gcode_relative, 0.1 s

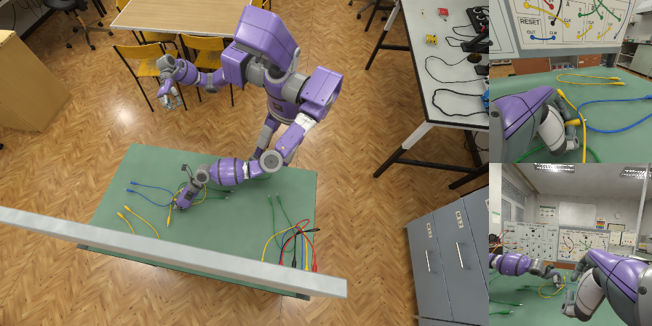R 374 -343 232, 22 62 -75, 88 20 42, 10, tips 18 30 106, 18 65 108, 6 44 74, -10 40 66. L 671 -141 0, 18 -53 -83, -94 -33 0, 4, tips 17 -33 107, 18 -60 108, 6 -43 74, -10 -40 66. Base. Camera 765 370 1018, -37 -32 -87, -59 81 -4

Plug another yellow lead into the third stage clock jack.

T1 G91 G1 X0.0 Y0.0 Z0.0 A0.0 B0.0 C0.0 S9.4
T2 G91 G1 X0.0 Y-0.1 Z-0.8 A0.0 B0.0 C0.0 S0.0
T2 M100 (index) 0.2 1.3 0.0
